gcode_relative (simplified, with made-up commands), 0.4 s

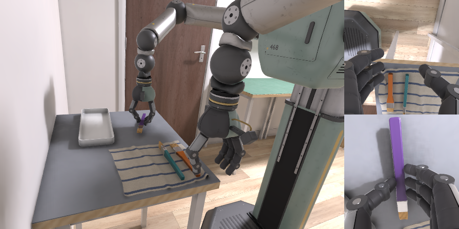R 534 -268 35, -1 1 -100, -94 35 1, 11, tips 0 -17 145, 23 12 146, 0 12 147, -23 13 147. L 491 177 102, 0 0 -100, 100 1 0, 55, tips 0 37 145, 23 -36 146, 0 -36 146, -23 -36 146. Base. Camera 754 513 380, -38 -85 -36, -92 37 9

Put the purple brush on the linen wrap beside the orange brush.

T1 G91 G1 X-29.0 Y67.2 Z27.1 A0.1 B-0.2 C6.4 S0.0
T2 G91 G1 X-0.1 Y0.0 Z0.1 A0.0 B0.0 C0.0 S55.9
